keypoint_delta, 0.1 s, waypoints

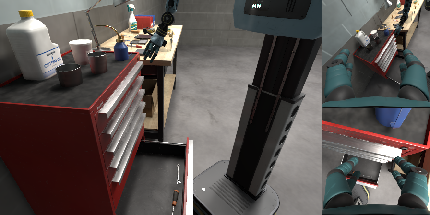R -74 320 1076, -50 86 -5, -11 0 99, 77, tips 18 -46 132, 19 47 131, -19 47 131, -19 -47 131. L 97 -101 416, -55 39 74, 83 39 41, 112, tips 19 66 131, 19 -66 131, -19 -66 131, -19 66 131. Camera 1302, 0 52 85, 100 0 0

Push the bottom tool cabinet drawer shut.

R549540480499500520505500480t500511500i500489500m500489500r500511500 L501499501500501499500500499
